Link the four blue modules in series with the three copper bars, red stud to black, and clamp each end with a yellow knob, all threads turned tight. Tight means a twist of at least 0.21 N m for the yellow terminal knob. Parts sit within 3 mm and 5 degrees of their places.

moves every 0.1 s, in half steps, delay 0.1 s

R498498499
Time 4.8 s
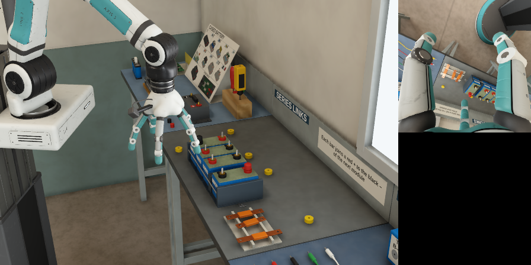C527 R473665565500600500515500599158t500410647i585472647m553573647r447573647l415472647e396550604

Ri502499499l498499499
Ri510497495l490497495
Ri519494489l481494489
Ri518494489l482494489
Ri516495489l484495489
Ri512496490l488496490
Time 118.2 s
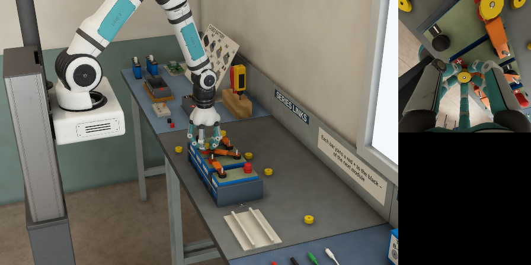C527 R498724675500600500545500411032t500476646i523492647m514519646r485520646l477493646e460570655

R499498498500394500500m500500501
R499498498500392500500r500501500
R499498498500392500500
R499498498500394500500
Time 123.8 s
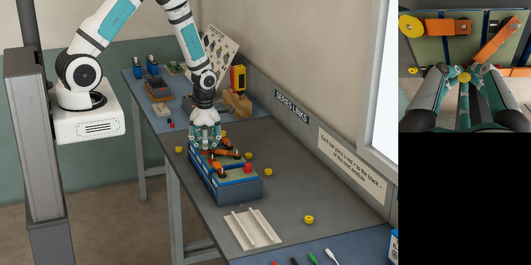C527 R498725675500600500437500423022t500481647i519495647m511515647r488516646l480494646e460570655

R499498498500428500500t500499499i500500499m500500499r500501499l500500499
R499498498500404500500t500498499i502499499m502502499r499502499l498500499
R499498498500396500500t500496500i504498500m503503500r499504500l496499500
R499498498502394501500t500496500i504498500
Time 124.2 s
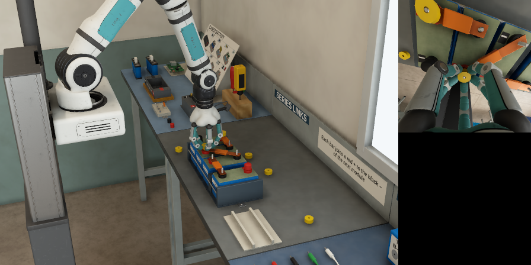C527 R498725675500600500476500403026t500479646i520495646m511517646r486517646l480493646e460570655

R499498498502392501500i502498500r499502500l498499500
R499498498500392500500i501499500
R499498498500394500500r500500501l500500501
R499498498502394501500r500500501
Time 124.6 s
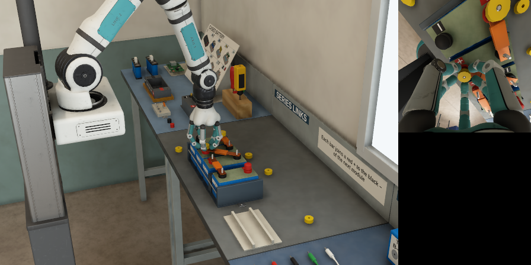C527 R498724675500600500553500415033t500475646i523493646m514519646r486520646l477492646e460570655

R499498498502394501500
R499498498500392500500i500499500m501501500
R499498498500392500500
R499498498500394500500
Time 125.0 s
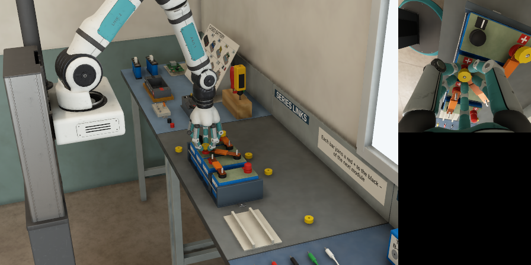C527 R498724675500600500597500478033t500475646i523493646m514520646r485520647l476492647e460570655

R499498498502394501500
R499498498502392501500
R499498498500392500500
R499498498500394500500
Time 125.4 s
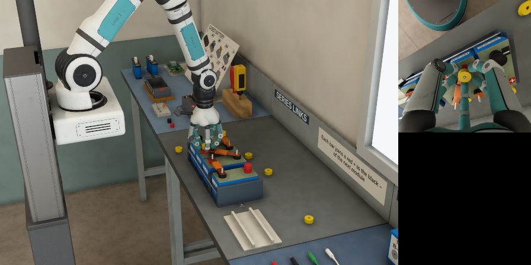C527 R498724675499600500584500554034t500475646i523492646m515520646r485520647l476492647e460570655

R501498498500394500500
R501500498502394501500
R499500498502392501500
R499498496501392498500
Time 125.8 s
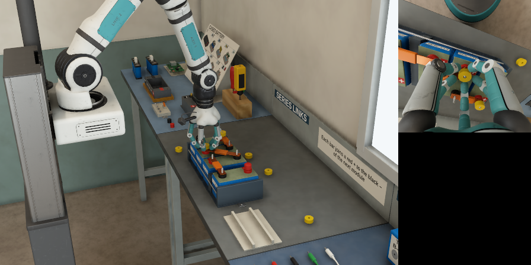C527 R498724676499600500520500598034t500475646i523492646m515520646r485520647l476492647e460570655

R499498498501394498500
R499498498500394500500
R499498498500392500500
R499498498500392500500
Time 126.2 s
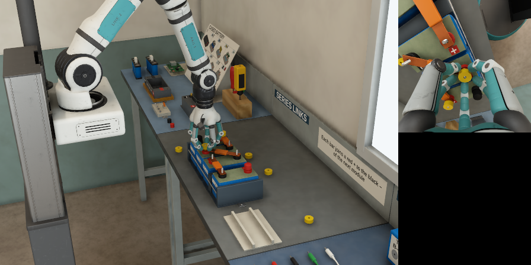C527 R498725675500600500444500583034t500475646i523492646m515520646r485520647l476492647e460570655

R499498498500394500500l501501500
R499498498502394501500t500504500i497501500m498497500r503497500l504502500
R499498498502394501500t500505500i496501500r503496500l505502500
R499498498500420500500m498497500r503496500l505502500
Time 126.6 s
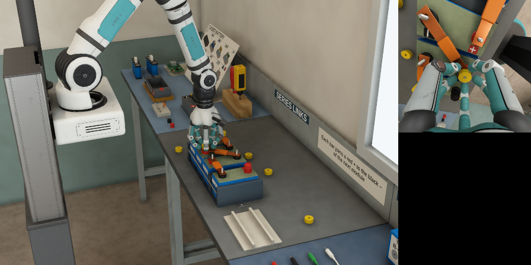C527 R498724675500600500402500518033t500475646i523492646m515520646r486519647l477492647e460570655

R499498498500462500500t500505500i496502500m498496500r503495500l506502500
Rt500505500i496502500m498497500r501499499l501501499
Rt500505500i501500500m497496500r500500499
Rt500502499i496501498m497497498r504495497l506503497
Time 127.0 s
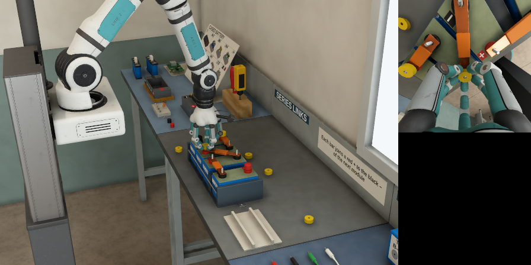C527 R498724676499600500402499482024t500481647i520494647m513517647r488516648l481493648e460570655

R497500497500528500500t500506496i490503495m494492495r509489494l514505494
R497500497500572500500t500508494i487504493m492489492r510486492l517506492
R499498496500600500500m492490493r509488493l515505492
R499498496500606500500t500509495i487505493m491491493r508488493l515505492
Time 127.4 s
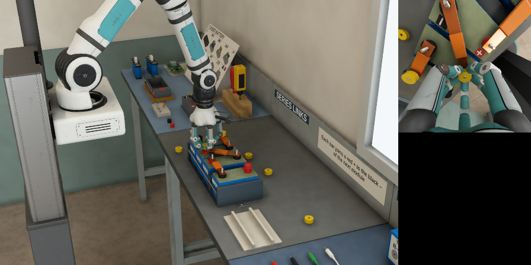C527 R498724676500600500400500506021t500482646i519493646m513515646r489515647l482494647e460570655

R499498498500608500500t500510495i486505492m490490492r509486492l517506491
R499498498498608499500t500511494i484506491m488488491r510485490l518506490
R499498498498608499500t500512494r510484490l519507489
R499498498500608500500i483506490m488488490
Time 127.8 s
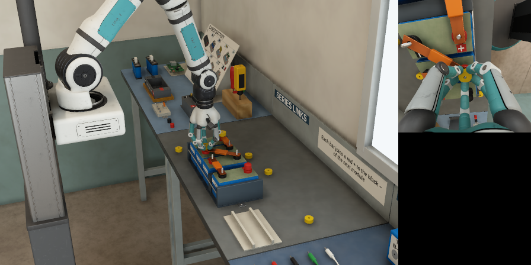C527 R498725675500600500435500576021t500482646i518494646m513515646r489515647l483494647e460570655

R499496498500608500500
R499496498500608500500
R499498498500608500500
R499496498500608500500
